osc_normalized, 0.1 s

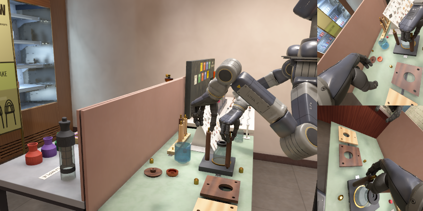R 348 119 174, 1 1 -100, 62 79 1, 16, tips 15 31 124, 24 61 125, 6 62 125, -10 43 56, -22 42 51. L 419 368 299, 0 0 -100, -77 64 0, 51, tips 15 -14 125, 23 -80 126, 6 -80 125, -10 -40 66, -21 -39 60. Base. Camera 263 1254 559, 35 -91 -21, -93 -36 1

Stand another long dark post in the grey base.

[-0.002, -0.001, 0.009, 0.000, 0.000, 0.000, 0.96, -0.003, -0.040, 0.009, 0.004, 0.019, 0.004, 0.001, 0.022, 0.006, 0.000, 0.000, 0.000, 0.000, 0.000, 0.000, 0.000, 0.000, 0.000, 0.000, 0.000, 0.000, -0.06, 0.000, 0.000, 0.000, 0.000, 0.000, 0.000, 0.000, 0.000, 0.000, 0.000, 0.000, 0.000, 0.000, 0.000, 0.000, 0.000, 0.000, 0.000]
